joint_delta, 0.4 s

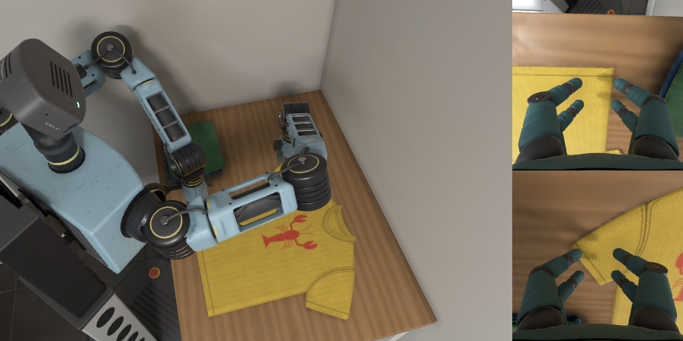R joints 101 41 -121 84 -78 68 -11, 532 -243 50, -1 0 -100, -65 -76 0, 42, tips 19 -29 131, 19 29 131, -19 29 131, -19 -29 131. L joints 106 -11 -114 105 -80 61 159, 262 -100 49, 0 1 -100, 66 75 0, 42, tips 19 29 131, 19 -29 131, -19 -29 131, -19 29 131. Torso joints 667. Base. Camera -121 -551 1033, 48 32 -82, 56 -83 1

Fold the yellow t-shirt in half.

R477495491495484473511501t500500500i500500500m500500500r500500500 L483481470485482474507501t500500500i500500500m500500500r500501500 B500500500
